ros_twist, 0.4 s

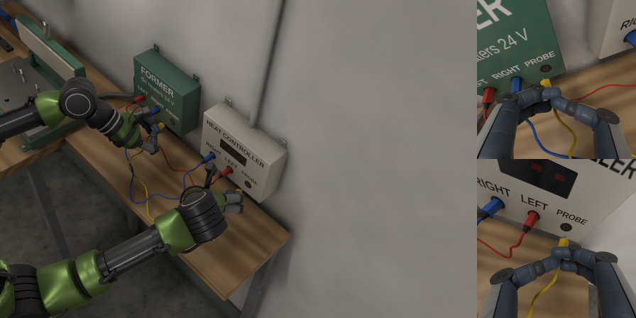R 627 -303 121, 80 -1 -60, 25 -90 34, 0, tips 0 -3 126, 12 2 128, -12 10 131. L 626 -44 124, 78 -2 -63, -29 -90 -34, 0, tips 0 1 127, 12 -2 130, -12 -12 131. Base. Camera 135 -649 961, 53 37 -76, 68 -72 12

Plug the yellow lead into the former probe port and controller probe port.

right_twist: {linear: {x: 0.024, y: 0.002, z: 0.001}, angular: {x: -0.01, y: 0.02, z: 0.00}}
right_gripper: {position: 0.000}
right_thumb: {thumb_x: 0.000, thumb_y: 0.000, thumb_z: 0.000}
right_index: {index_x: 0.000, index_y: 0.000, index_z: 0.000}
right_middle: {middle_x: 0.000, middle_y: 0.000, middle_z: 0.000}
left_twist: {linear: {x: 0.020, y: -0.004, z: -0.001}, angular: {x: 0.01, y: 0.26, z: -0.20}}
left_gripper: {position: 0.000}
left_thumb: {thumb_x: 0.000, thumb_y: 0.000, thumb_z: 0.000}
left_index: {index_x: 0.000, index_y: 0.000, index_z: 0.000}
left_middle: {middle_x: 0.000, middle_y: 0.000, middle_z: 0.000}
cmd_vel: {linear: {x: 0.000, y: 0.000}, angular: {z: 0.000}}
